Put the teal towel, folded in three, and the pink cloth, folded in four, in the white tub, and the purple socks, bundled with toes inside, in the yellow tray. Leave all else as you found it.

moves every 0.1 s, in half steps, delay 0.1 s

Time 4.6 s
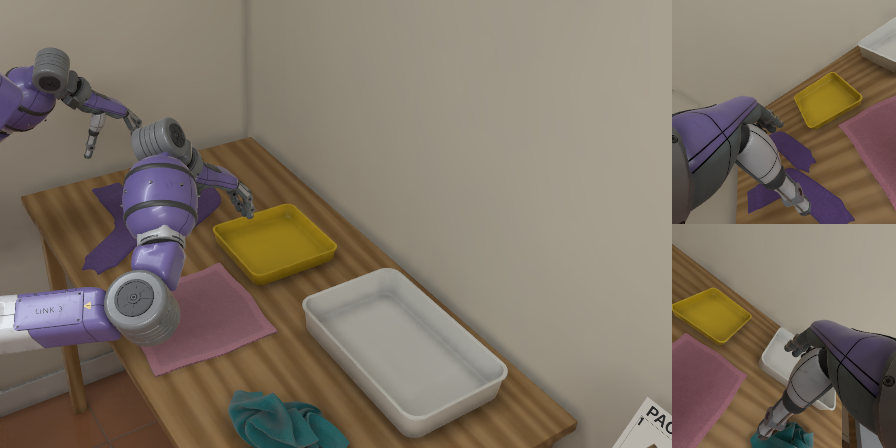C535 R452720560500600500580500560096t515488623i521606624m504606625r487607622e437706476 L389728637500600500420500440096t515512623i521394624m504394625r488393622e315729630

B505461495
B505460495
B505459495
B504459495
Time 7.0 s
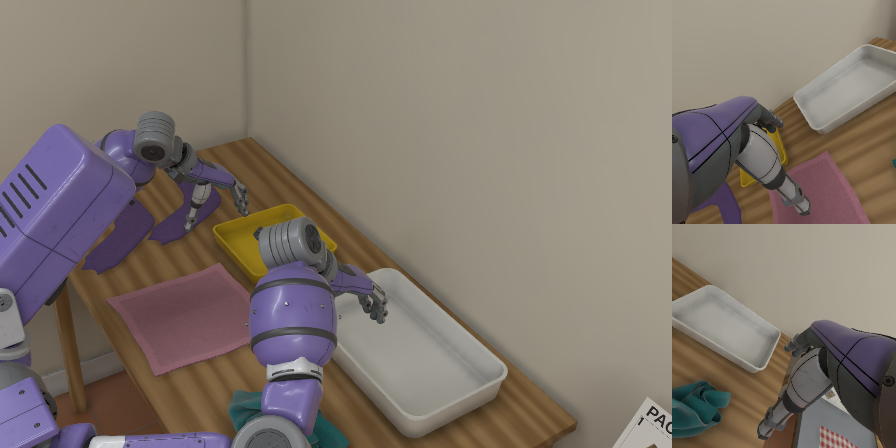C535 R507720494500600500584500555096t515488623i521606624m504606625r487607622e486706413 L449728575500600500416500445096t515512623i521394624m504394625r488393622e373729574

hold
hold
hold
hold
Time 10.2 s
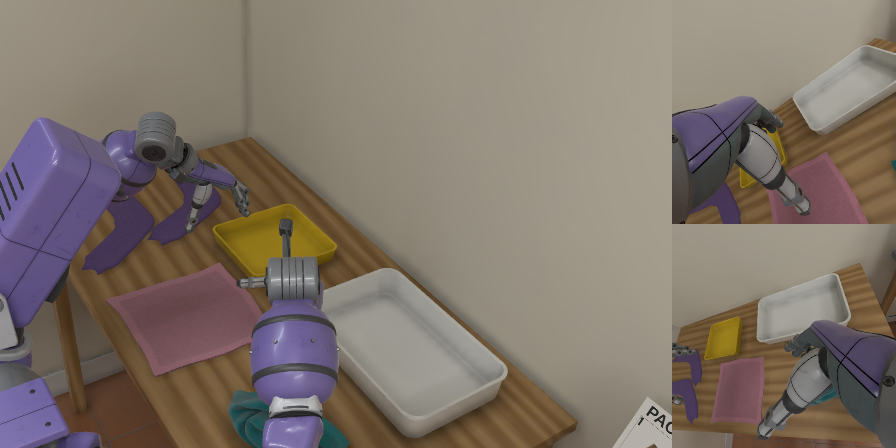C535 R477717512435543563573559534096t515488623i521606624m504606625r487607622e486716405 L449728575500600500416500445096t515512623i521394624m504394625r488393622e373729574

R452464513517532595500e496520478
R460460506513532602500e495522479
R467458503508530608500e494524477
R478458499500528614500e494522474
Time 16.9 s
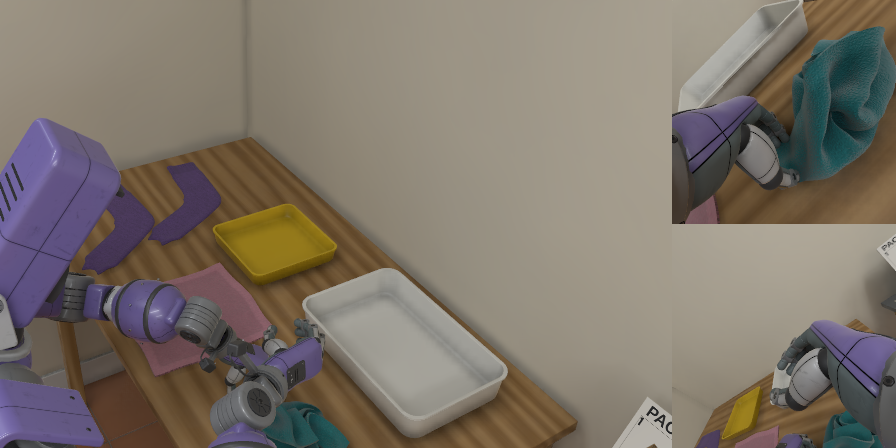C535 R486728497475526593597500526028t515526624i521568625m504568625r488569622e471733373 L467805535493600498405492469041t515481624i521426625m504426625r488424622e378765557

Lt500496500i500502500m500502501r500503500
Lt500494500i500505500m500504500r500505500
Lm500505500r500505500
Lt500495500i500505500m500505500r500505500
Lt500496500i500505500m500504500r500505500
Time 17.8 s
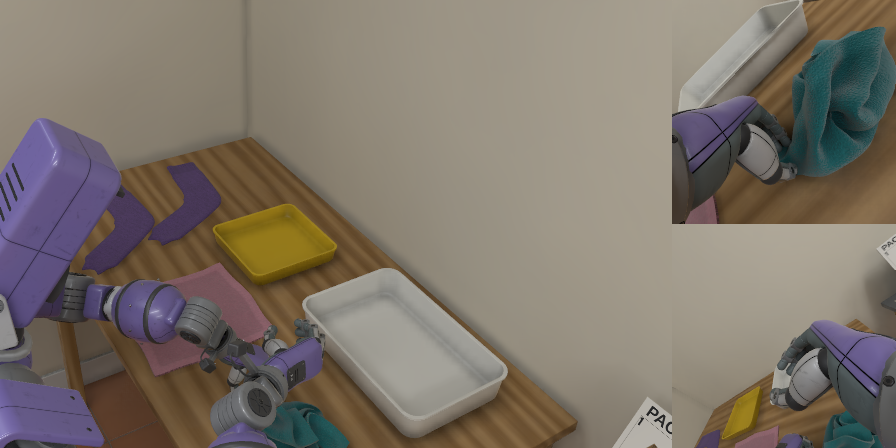C535 R486728497475526593597500526028t515526624i521568625m504568625r488569622e471733373 L467806535493600498405492469022t515472624i521434625m504435625r488436622e378765557

Li500505500m500504500r500505500
Lt500495500i500506500m500504500r500505500
Lt500495500i500506500m500504500r500505500
Lt500495500i500506500m500505500r500505500
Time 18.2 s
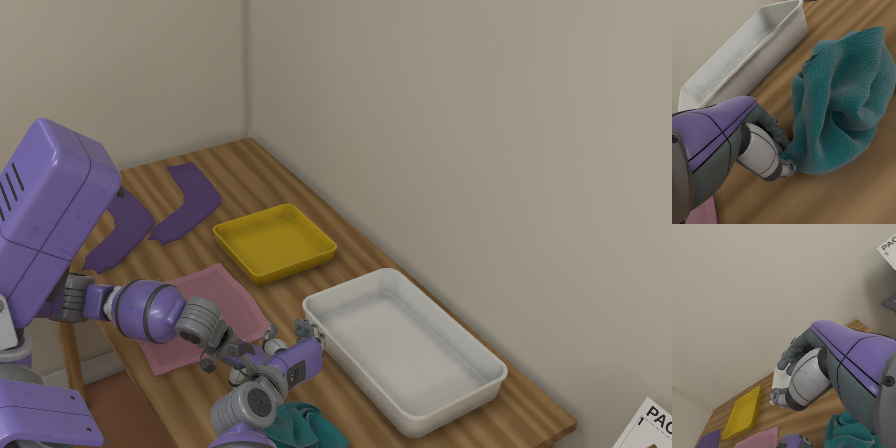C535 R486728497475526593597500526028t515526624i521568625m504568625r488569622e471733373 L467806535492600498405492469013t515467625i521439626m504440625r488442622e378765557

Lt500494499i500507499r500505500
Lt500494499i500507499m500505500r500505500
Lt500494499i500507499m500505500r500505500
Lm500505500r500505500
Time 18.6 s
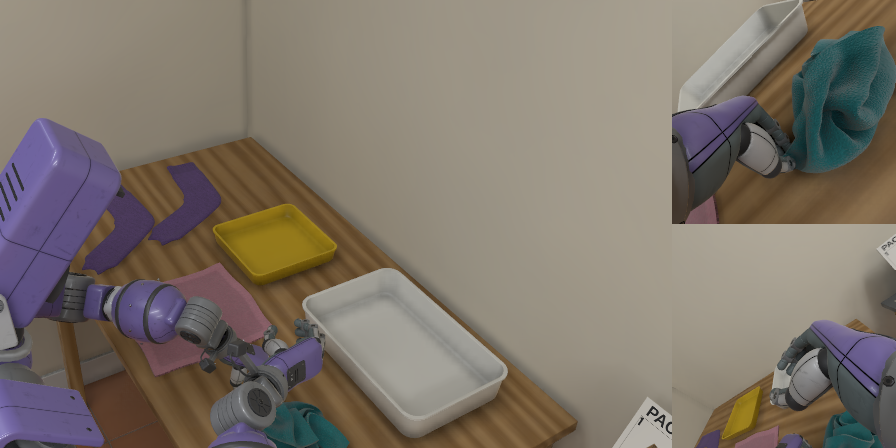C535 R486728497475526593597500526028t515526624i521568625m504568625r488569622e471733373 L467806535492600497405492469005t515465625i521445626m504445626r488449622e378765557

Lt500499500i500502500m500506500r500505500
Li500501499m500506499
Lm500507499
Lt500489497i500507498m500504498
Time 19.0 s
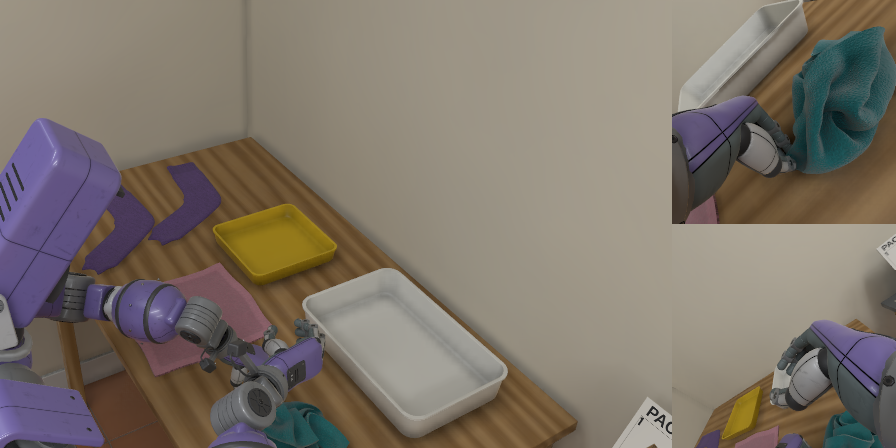C535 R486728497475526593597500526028t515526624i521568625m504568625r488569622e471733373 L467806535492600498405492469005t516466625i521445626m504448627r488453622e378765557

Lt502474490i499515495m501507496
Lt504461481i498522490m501510493
Lt505458478i498524488m501512493
hold
hold
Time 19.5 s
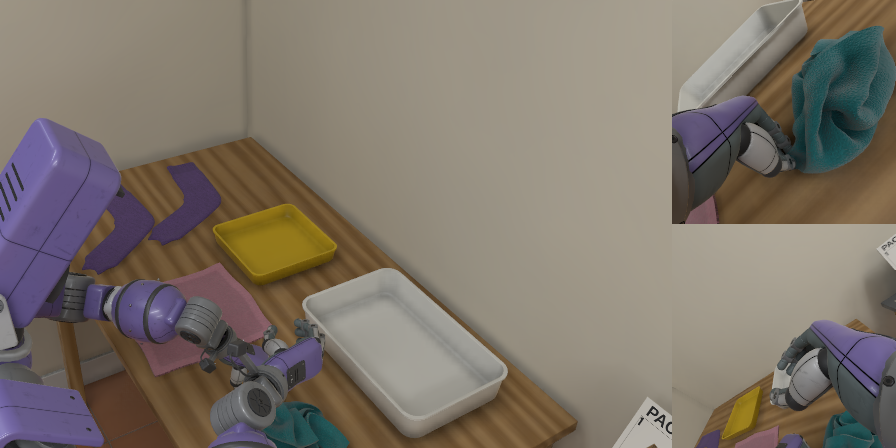C535 R486728497475526593597500526028t515526624i521568625m504568625r488569622e471733373 L467806534492600497405492469002t515464625i520448626m502448626r488453622e378765557

L499504502m502513493
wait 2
Lt506459478
L501496503
L503482504
L504458505
L507430504
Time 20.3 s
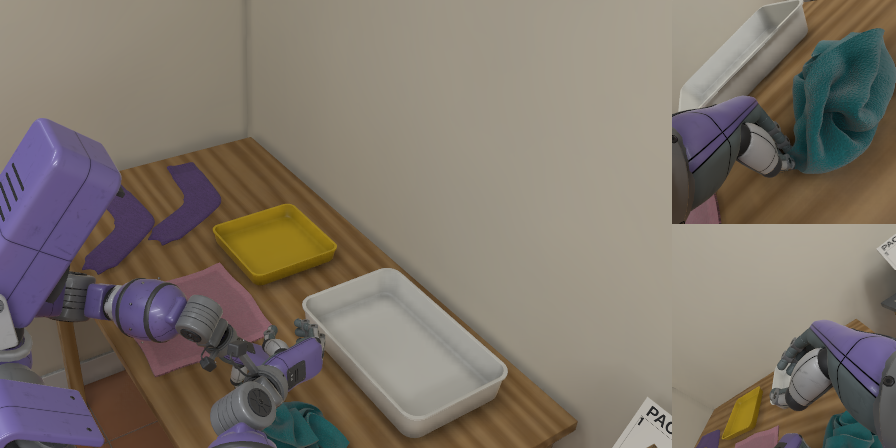C535 R486728497475526593597500526028t515526624i521568625m504568625r488569622e471733373 L467803535492600497405491469001t515464625i520448626m502448626r488453622e379764557

L509410505501500498500
L510400507501500494500
L510396507504500488500e517458518
L510396507506500485500
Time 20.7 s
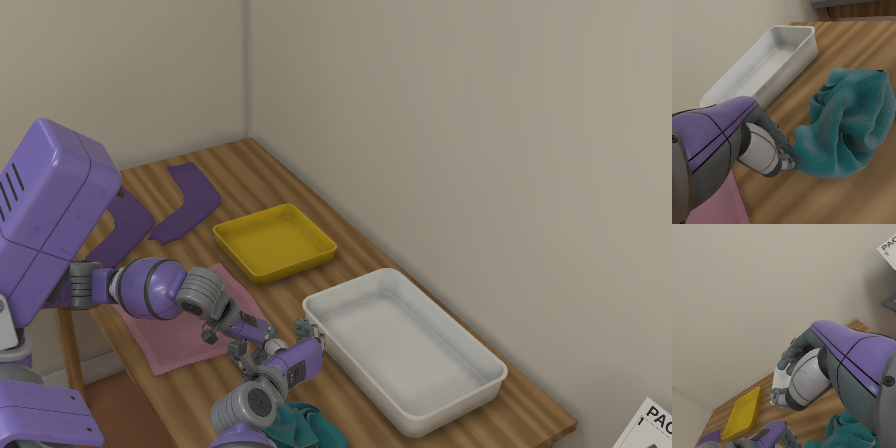C535 R486728497475526593596500526028t515526624i521568625m504568625r488569622e471733373 L469784536495600498405495469001t515464625i520448626m502448626r488453622e383756561

L510396507505500482500
L510400507506500480500
L510394507507500479500
L508398506507500479500
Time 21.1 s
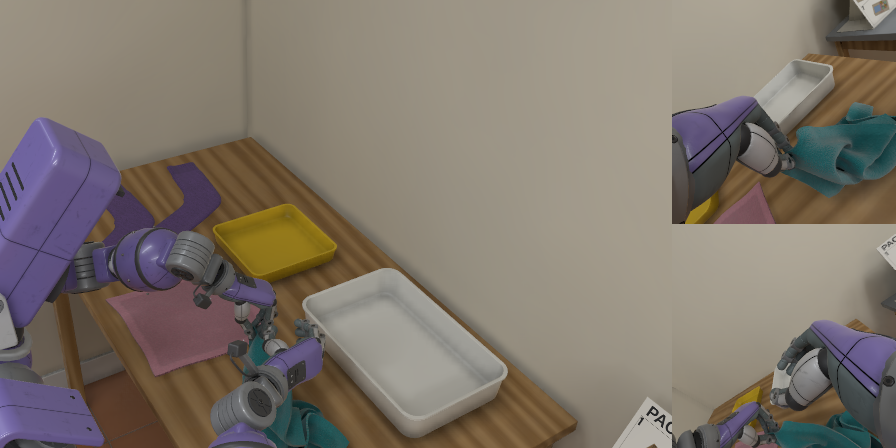C535 R486728497475526593596500526028t515526624i521568625m504568625r488569622e471733373 L472758538511599504406512469001t515464625i520447626m502448626r488453622e386749563

L511398506507500479500
L510398507507500479500e515456510
L510400507507500479500
L511400508507500479500
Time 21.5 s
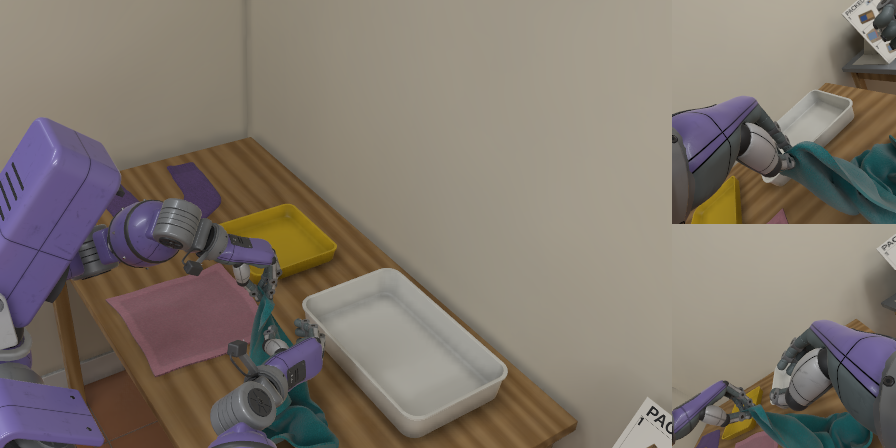C535 R486728497475526593597500526028t515526624i521568625m504568625r488569622e471732373 L474739540525596508408526470001t515463625i520447626m502447626r488452622e389740565

L513398509506500480500
L513398509506500480500
L513398509507500479500
L513400509507500479500i498525488
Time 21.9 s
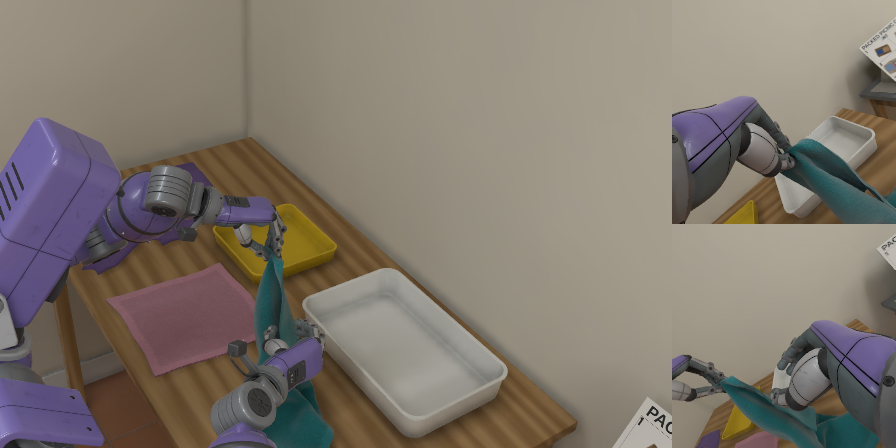C535 R486728497475526593597500526028t515526624i521568625m504568625r488569622e471732373 L478716542539591512413541472001t515463624i520447626m502447626r488452622e394731565

L513402509506498480500e513452500
L513402509509498480500
L513400509509500480500
L513408509506500480500m504515492
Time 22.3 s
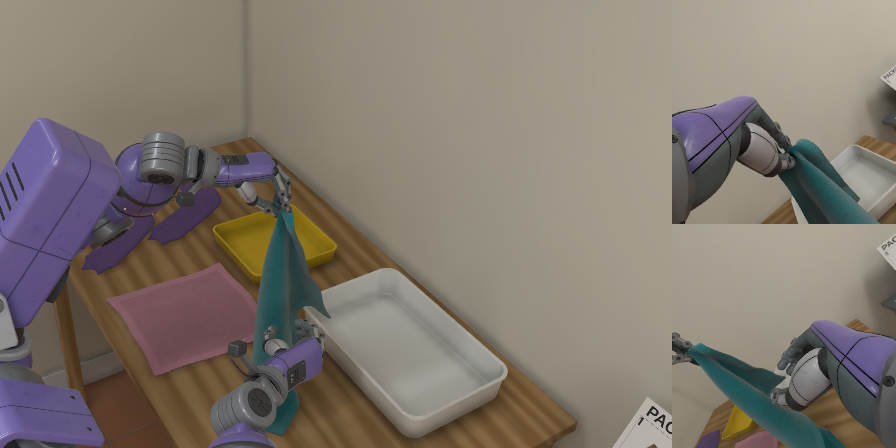C535 R486728497475526593597500526028t515526624i521568625m504568625r488569622e471733373 L481694544552583518421555474001t515463624i522447626m501447627r488452622e398720564

L511424508504500484500
L507448504504500488500t505460478
L504470502
L502488501
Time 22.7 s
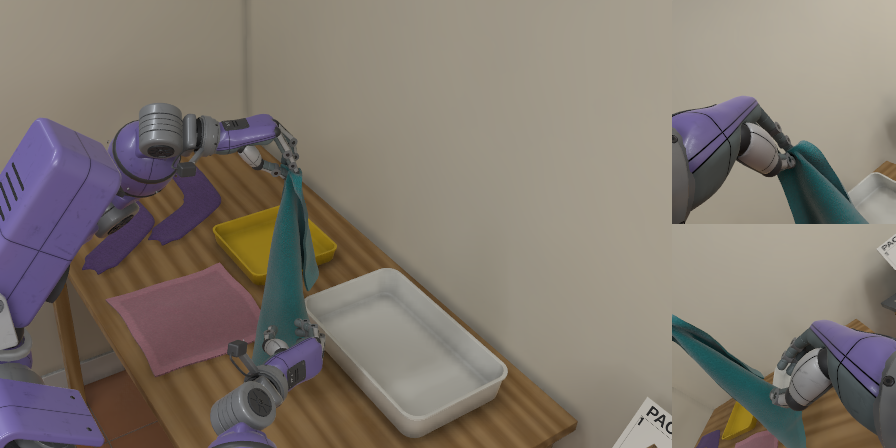C535 R486728497475526593597500526028t515526624i521568625m504568625r488569622e471733373 L483679545560577520427564476001t515463624i522446626m501447627r488452622e400714563

L502498501501500498500
hold
hold
hold
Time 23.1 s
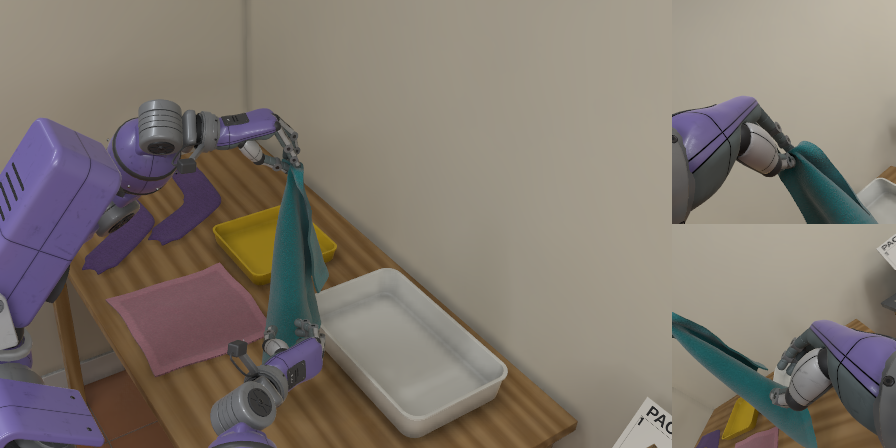C535 R486728497475526593597500526028t515526624i521568625m504568625r488569622e471733373 L484678545561577520427564477001t515462624i522446626m501447627r488452622e400715563

hold
hold
hold
hold
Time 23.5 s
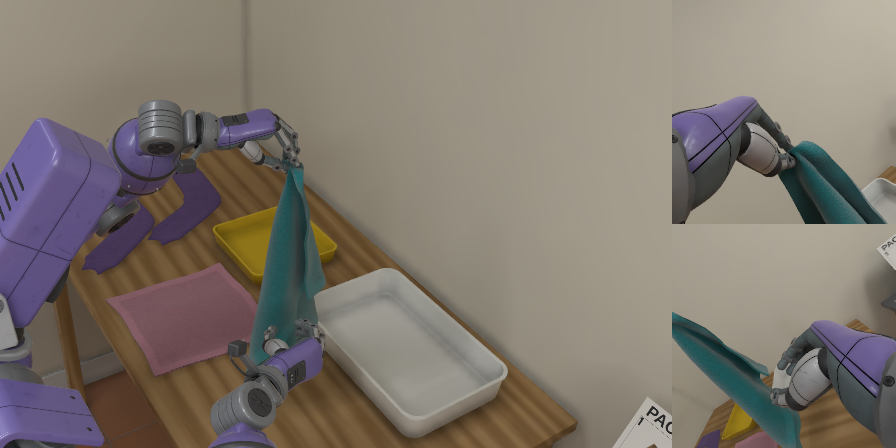C535 R486728497475526593597500526028t515526624i521568625m504568625r488569622e471733373 L484679545561577520427564476001t515462624i522446626m501447627r488452622e400715563

hold
hold
hold
hold
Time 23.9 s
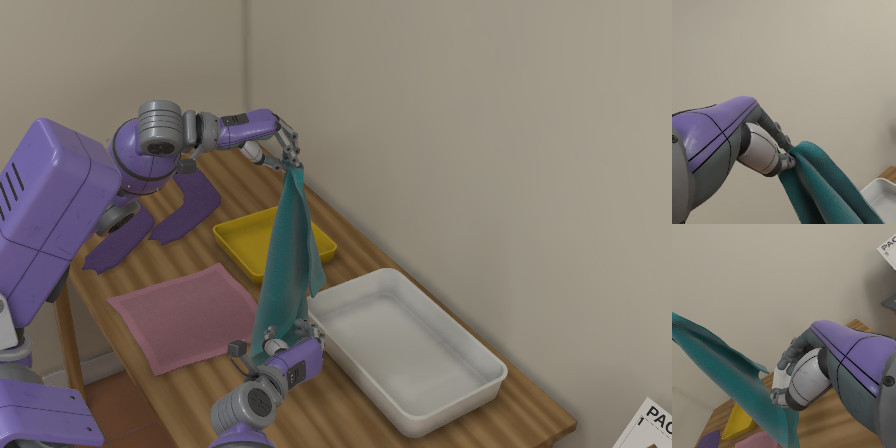C535 R486728497475526593597500526028t515526624i521568625m504568625r488569622e471733373 L484679546561577520427564476001t515462624i522446626m501447627r488452622e400715563

hold
hold
hold
hold
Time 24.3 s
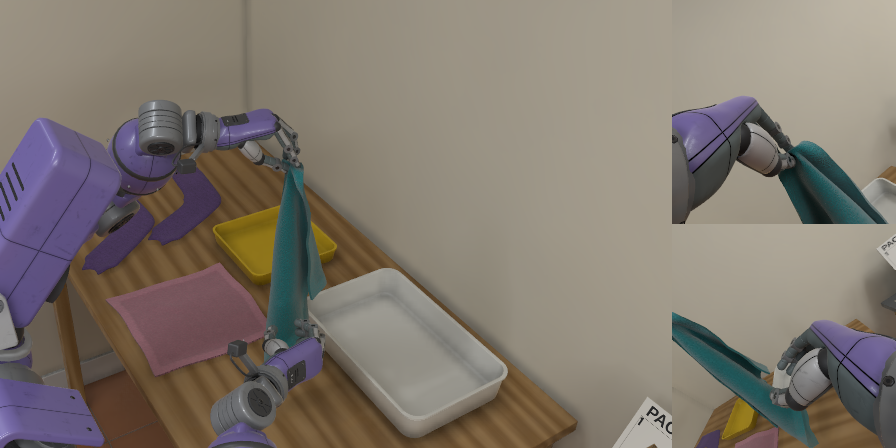C535 R486728497475526593597500526028t515526624i521568625m504568625r488569622e471733373 L484679546561577520427564476001t515462624i522446626m501447627r488452622e400715563

hold
hold
hold
hold
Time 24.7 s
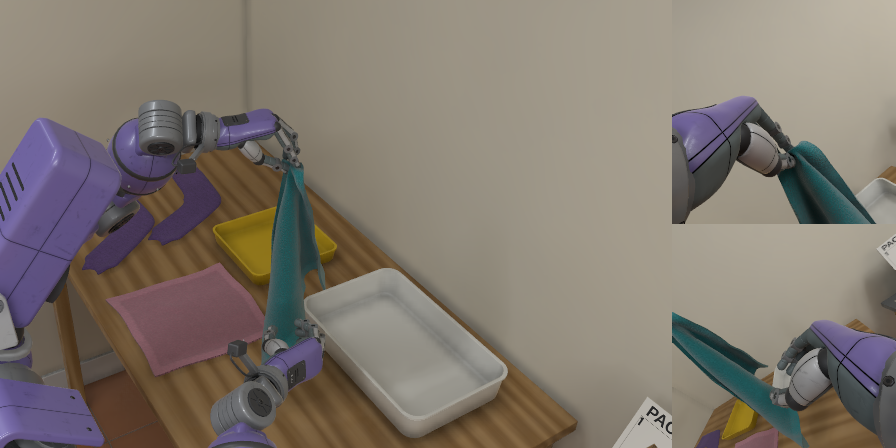C535 R486728497475526593597500526028t515526624i521568625m504568625r488569622e471733373 L484679546561577520427564476001t515462624i522446626m501447627r488452622e400715563

hold
hold
hold
hold
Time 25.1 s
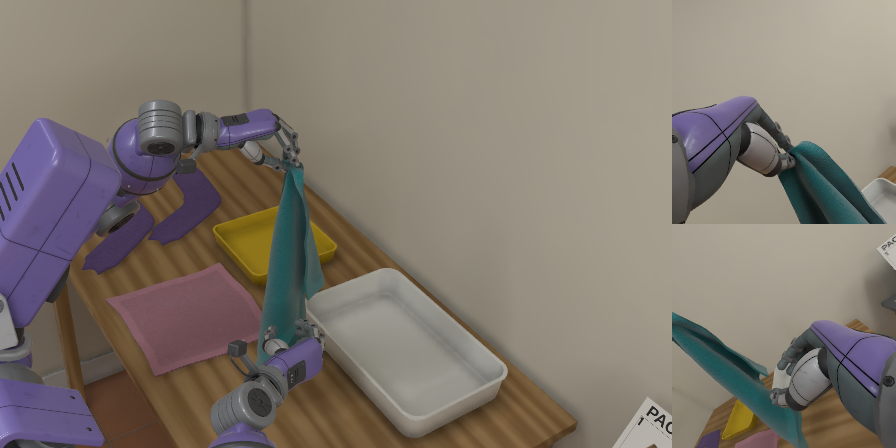C535 R486728497475526593597500526028t515526624i521568625m504568625r488569622e471733373 L484679545561577520427564476001t515462624i522446626m501447627r488452622e400715563

hold
hold
hold
hold
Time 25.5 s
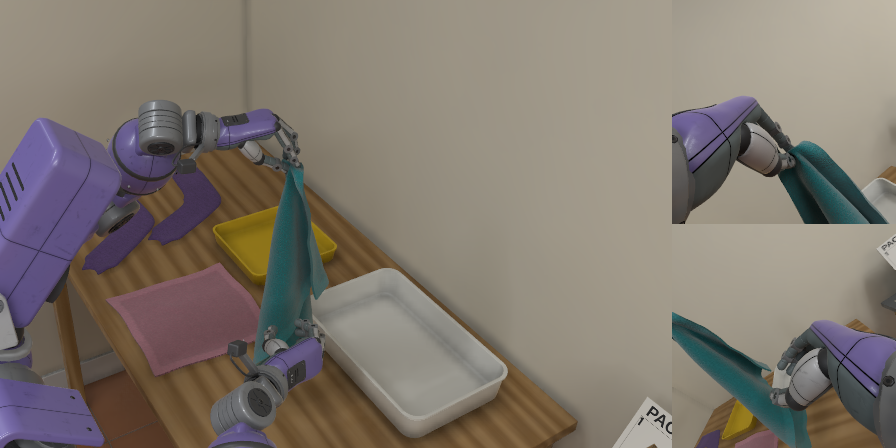C535 R486728497475526593597500526028t515526624i521568625m504568625r488569622e471733373 L484679545561577520427564476001t515462624i522446626m501447627r488452622e400715563

hold
hold
hold
hold
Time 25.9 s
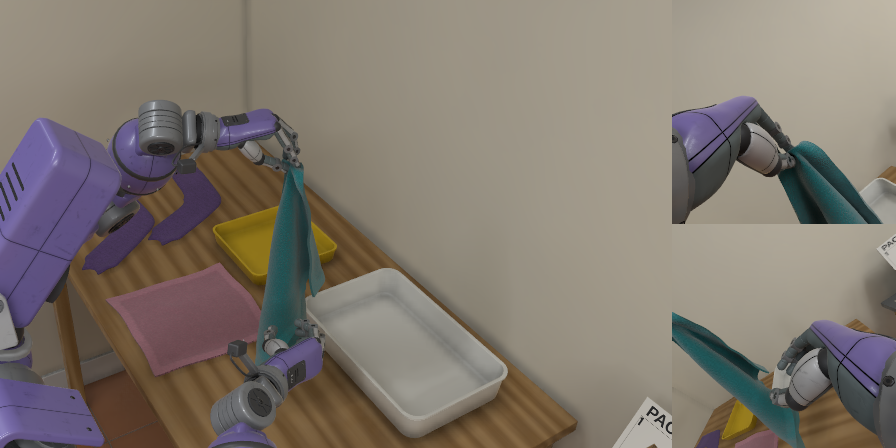C535 R486728497475526593597500526028t515526624i521568625m504568625r488569622e471733373 L484679545561577520427564476001t515462624i522446626m501447627r488452622e400715563

hold
hold
hold
hold
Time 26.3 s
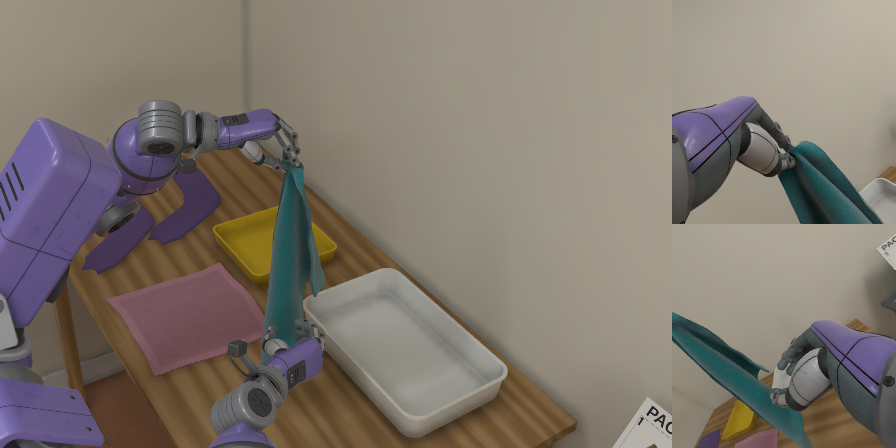C535 R486728497475526593597500526028t515526624i521568625m504568625r488569622e471733373 L484679545561577520427564476001t515462624i522446626m501447627r488452622e400715563

hold
hold
hold
hold
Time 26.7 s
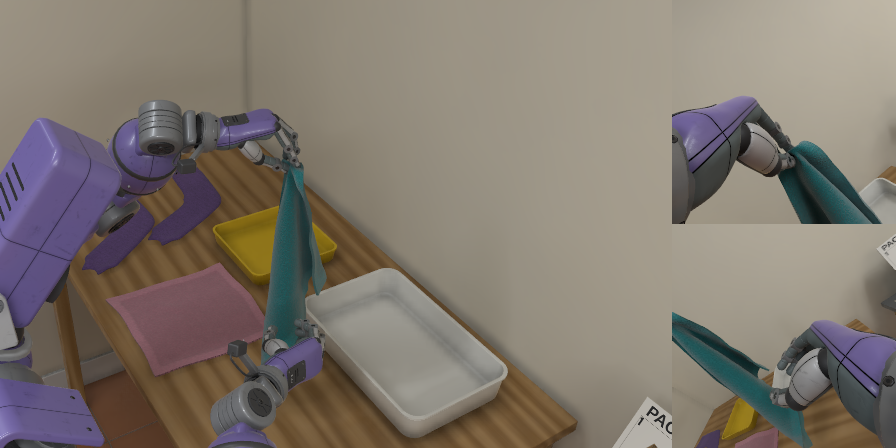C535 R486728497475526593597500526028t515526624i521568625m504568625r488569622e471733373 L484679545561577520427564476001t515462624i522446626m501447627r488452622e400715563

hold
hold
hold
hold
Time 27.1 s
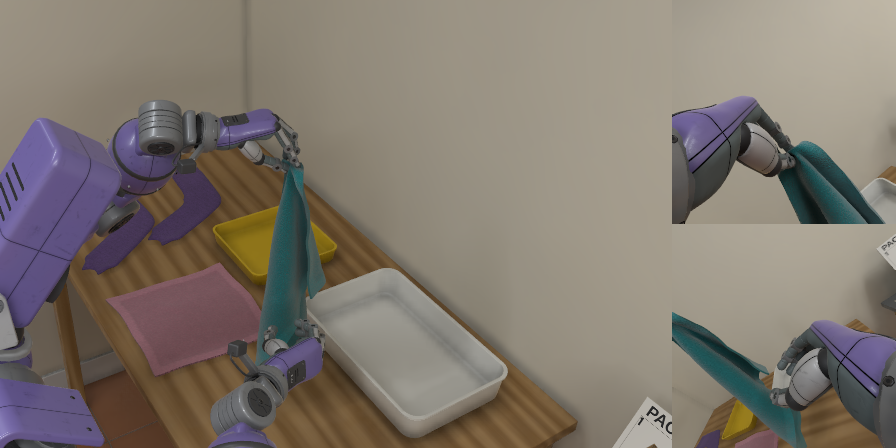C535 R486728497475526593597500526028t515526624i521568625m504568625r488569622e471733373 L484679546561577520427564476001t515462624i522446626m501447627r488452622e400715563

hold
hold
hold
hold
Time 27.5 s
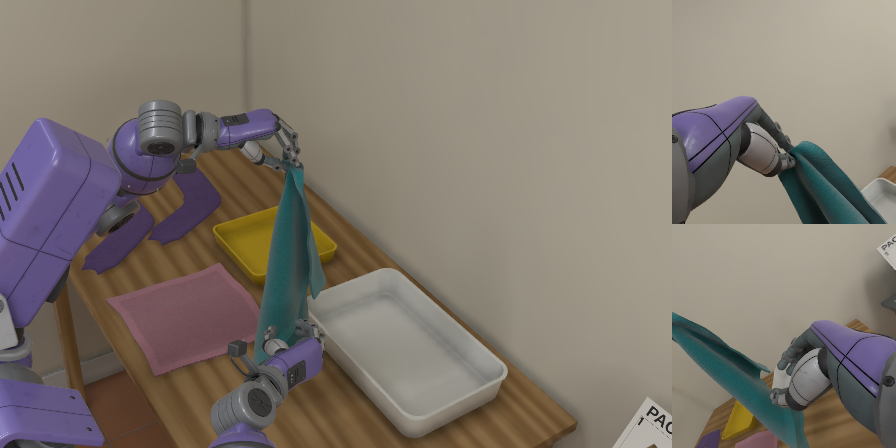C535 R486728497475526593597500526028t515526624i521568625m504568625r488569622e471733373 L484679545561577520427564476001t515462624i522446626m501447627r488452622e400715563

hold
hold
hold
hold
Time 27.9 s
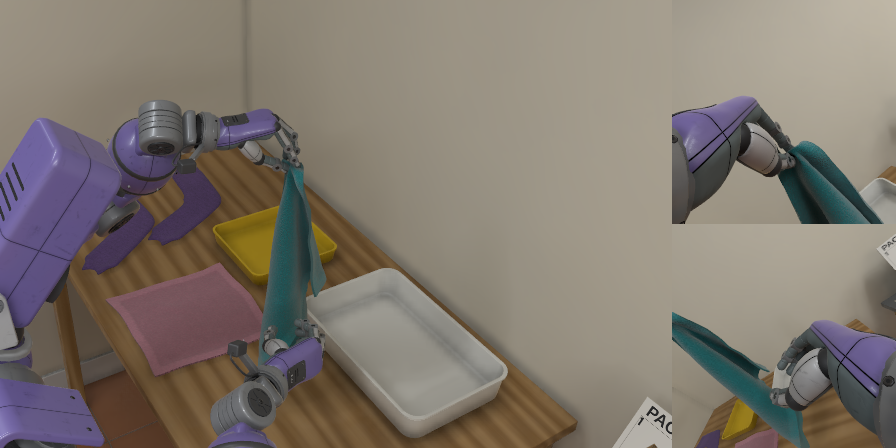C535 R486728497475526593597500526028t515526624i521568625m504568625r488569622e471733373 L484679545561577520427564476001t515462624i522446626m501447627r488452622e400715563

hold
hold
hold
hold
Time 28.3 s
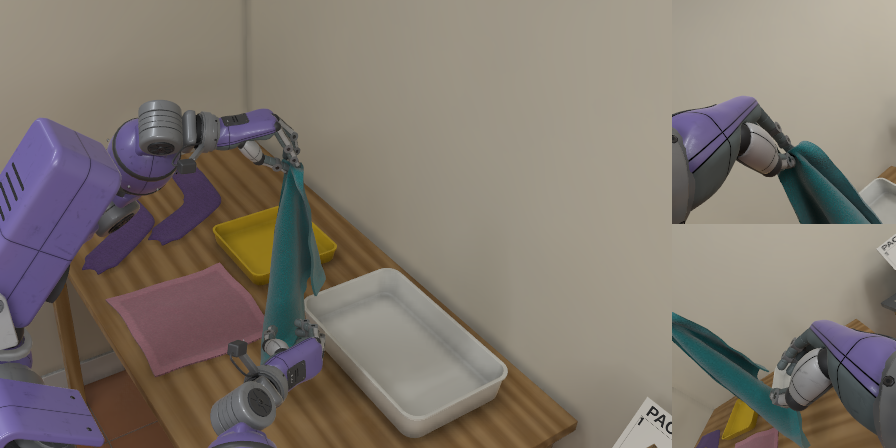C535 R486728497475526593597500526028t515526624i521568625m504568625r488569622e471733373 L484679545561577520427564476001t515462624i522446626m501447627r488452622e400715563

hold
hold
hold
hold
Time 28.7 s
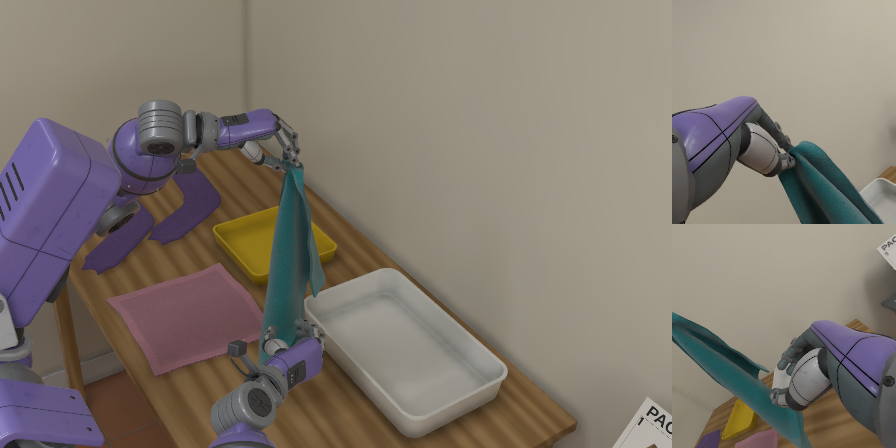C535 R486728497475526593597500526028t515526624i521568625m504568625r488569622e471733373 L484679545561577520427564476001t515462624i522446626m501447627r488452622e400715563

hold
hold
hold
hold
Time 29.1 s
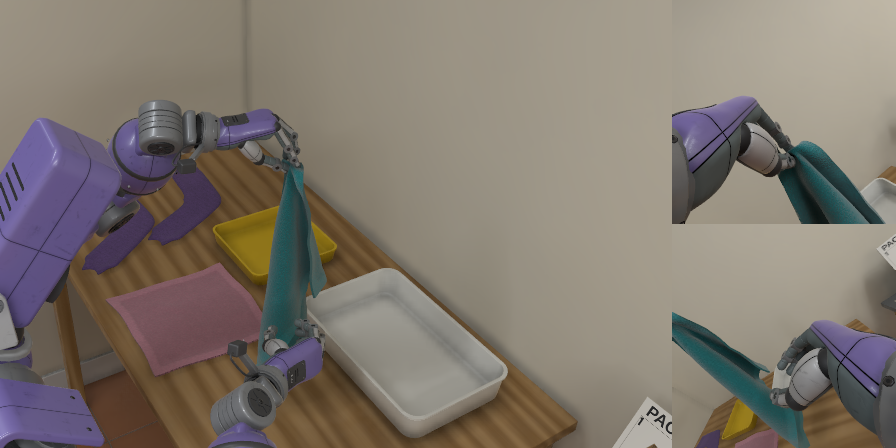C535 R486728497475526593597500526028t515526624i521568625m504568625r488569622e471733373 L484679545561577520427564476001t515462624i522446626m501447627r488452622e400715563

hold
hold
hold
hold
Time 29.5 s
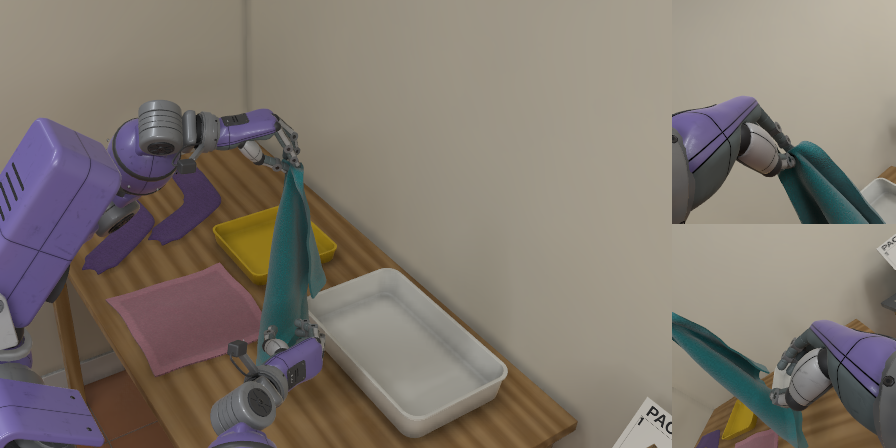C535 R486728497475526593597500526028t515526624i521568625m504568625r488569622e471733373 L484679546561577520427564476001t515462624i522446626m501447627r488452622e400715563

hold
hold
hold
hold
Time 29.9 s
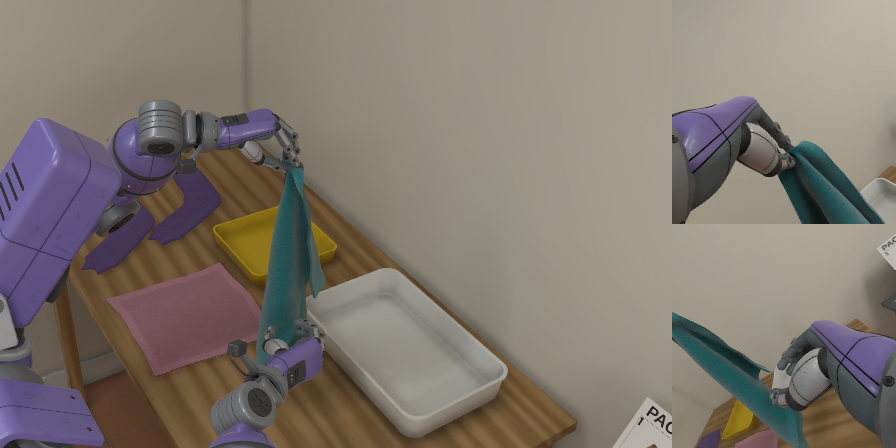C535 R486728497475526593597500526028t515526624i521568625m504568625r488569622e471733373 L484679545561577520427564476001t515462624i522446626m501447627r488452622e400715563

hold
hold
hold
hold
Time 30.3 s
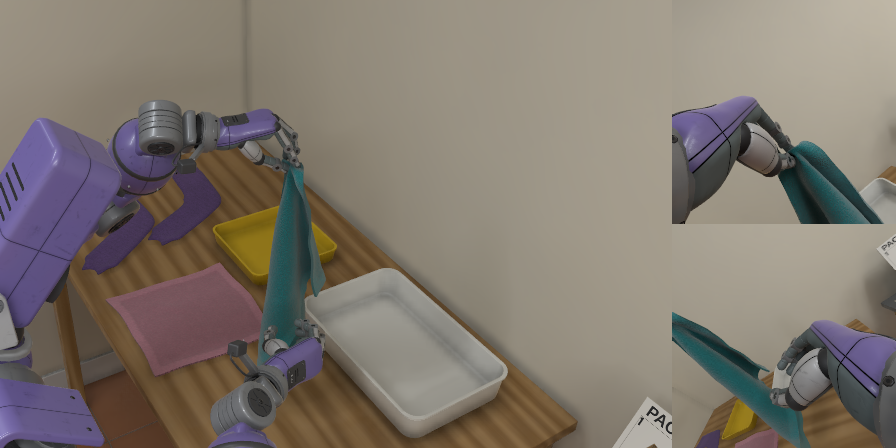C535 R486728497475526593597500526028t515526624i521568625m504568625r488569622e471733373 L484679545561577520427564476001t515462624i522446626m501447627r488452622e400715563

hold
hold
hold
hold
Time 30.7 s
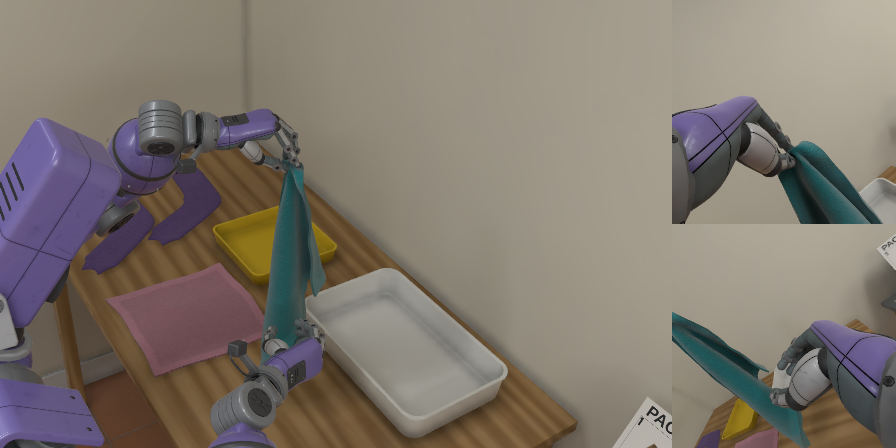C535 R486728497475526593597500526028t515526624i521568625m504568625r488569622e471733373 L484679545561577520427564476001t515462624i522446626m501447627r488452622e400715563

hold
hold
hold
hold
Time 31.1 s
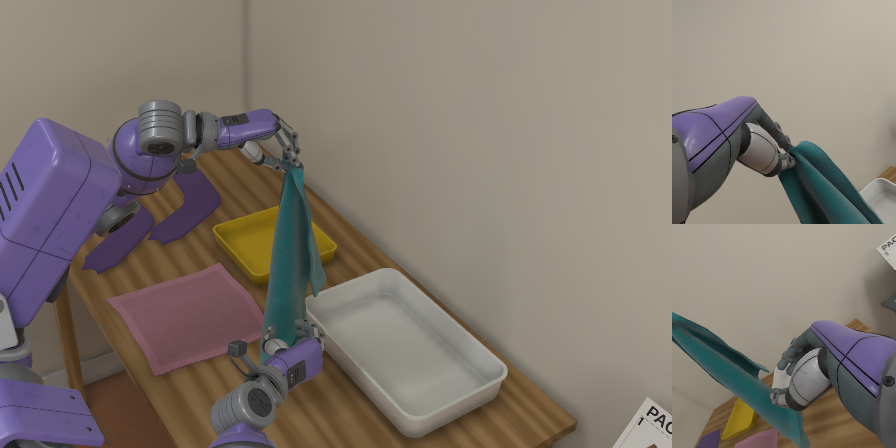C535 R486728497475526593597500526028t515526624i521568625m504568625r488569622e471733373 L484679545561577520427564476001t515462624i522446626m501447627r488452622e400715563

hold
hold
hold
hold
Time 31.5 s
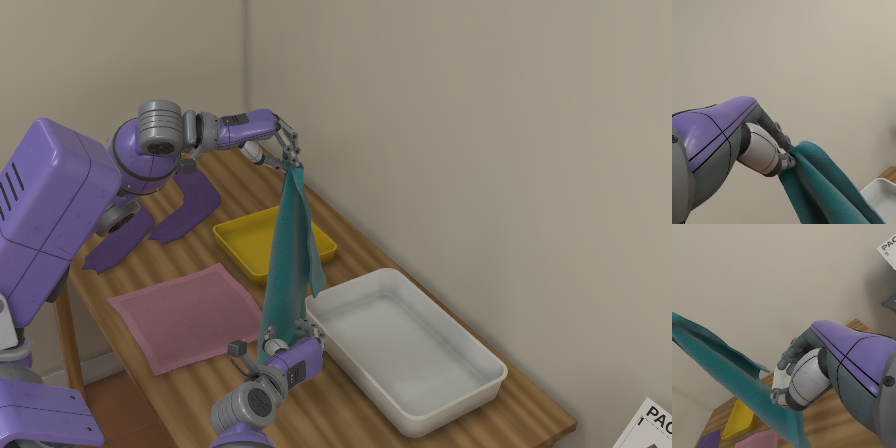C535 R486728497475526593597500526028t515526624i521568625m504568625r488569622e471733373 L484679545561577520427564476001t515462624i522446626m501447627r488452622e400715563

hold
hold
hold
hold
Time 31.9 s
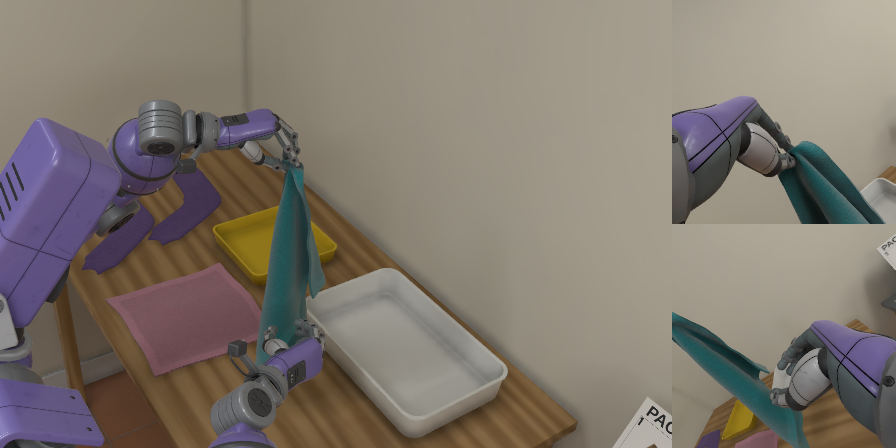C535 R486728497475526593597500526028t515526624i521568625m504568625r488569622e471733373 L484679545561577520427564476001t515462624i522446626m501447627r488452622e400715563

hold
hold
hold
hold
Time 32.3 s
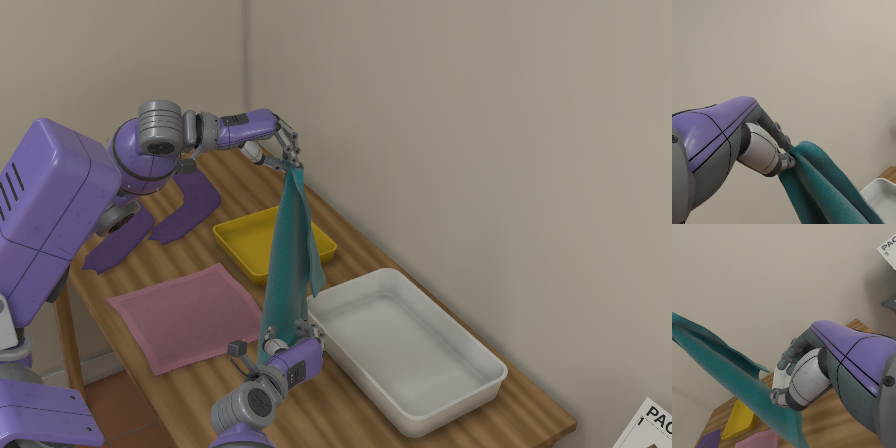C535 R486728497475526593597500526028t515526624i521568625m504568625r488569622e471733373 L484679545561577520427564476001t515462624i522446626m501447627r488452622e400715563

R501500503
R503502515500504500500
R510506532500510500500
R518510560500518500500e533544579
R525514581500524500500e536554610
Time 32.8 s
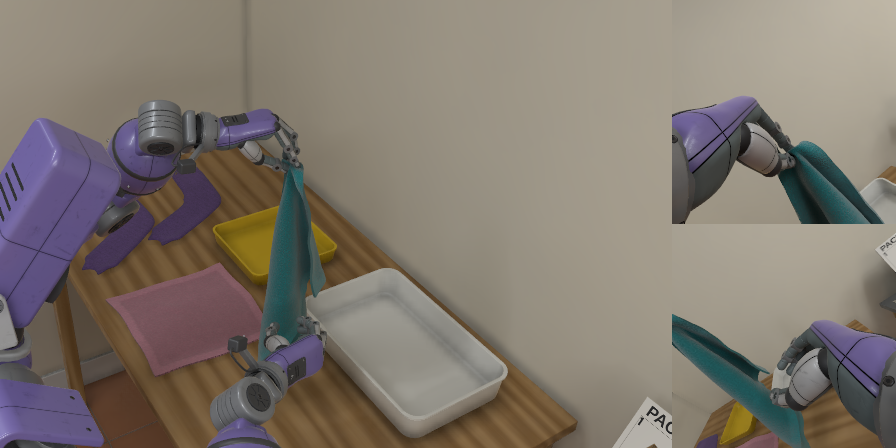C535 R488729504481526595598500519028t515525624i521568625m504568625r488569622e475738382 L484679545561577520427564476001t515462624i522446626m501447627r488452622e400715563

R530516597500528500500e531558632 L499500502
R529516599500528500500e520550636
R520516590500522500500e509536618
R514516580500516500500
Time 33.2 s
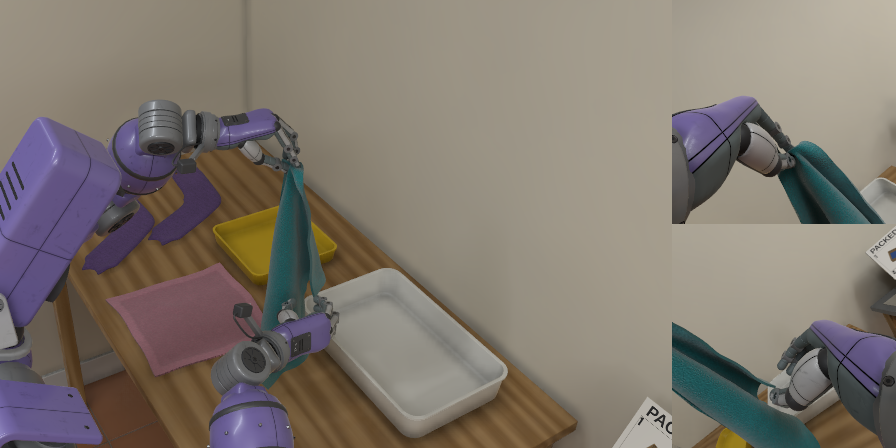C535 R494732522497526597600500503028t515525624i521568625m504568625r488569622e480749409 L484679546561577520427564476001t515462624i522446626m501447627r488452622e400715563

R510514566
R503514554
R502512539
R501506523
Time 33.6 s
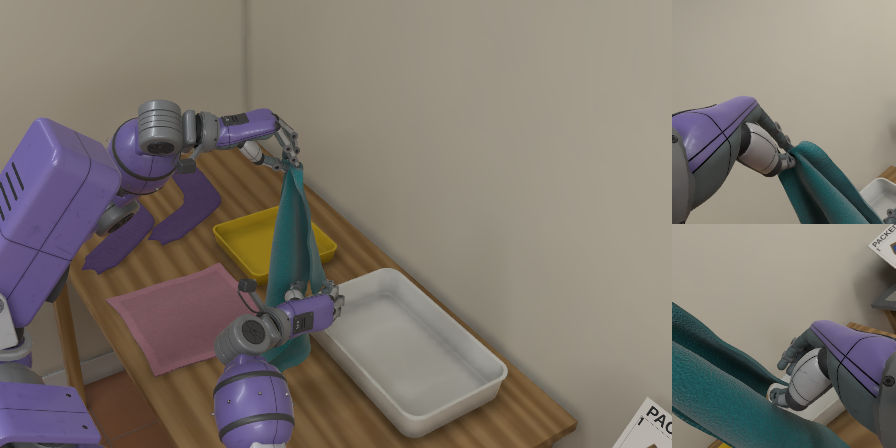C535 R496735536502526597600500498028t515525624i521568625m504568625r488569622e479752422 L484679546561577520427564476001t515462624i522446626m501447627r488452622e400715563

R501502512
hold
hold
hold
